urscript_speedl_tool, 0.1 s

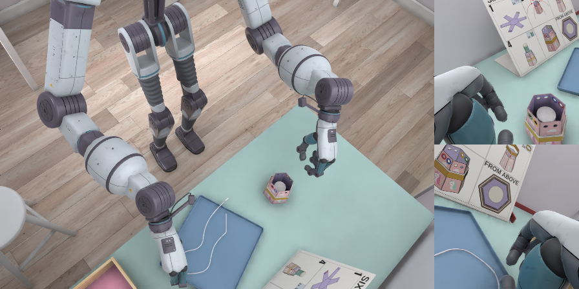R -52 1108 158, 6 96 -27, 25 -28 -93, 8, tips 24 38 133, 26 78 135, 8 54 93. L 339 1016 478, -32 94 -12, -36 -1 93, 6, tips 24 -40 133, 26 -77 135, 8 -54 93. Base. Camera 1932, 5 88 47, 100 -6 0

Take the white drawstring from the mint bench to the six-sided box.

speedl(in_tool([0.027, 0.018, -0.140, 0.00, 0.02, -0.08]), a=5) # right
rq_move(239) # right
set_thumb([0.000, 0.000, 0.000]) # right
set_index([0.000, 0.000, 0.000]) # right
set_middle([0.000, 0.000, 0.000]) # right
speedl(in_tool([0.000, 0.000, 0.000, 0.00, 0.00, 0.00]), a=5) # left
rq_move(244) # left
set_thumb([0.000, 0.000, 0.000]) # left
set_index([0.000, 0.000, 0.000]) # left
set_middle([0.000, 0.000, 0.000]) # left
set_base([0.000, 0.000, 0.00])
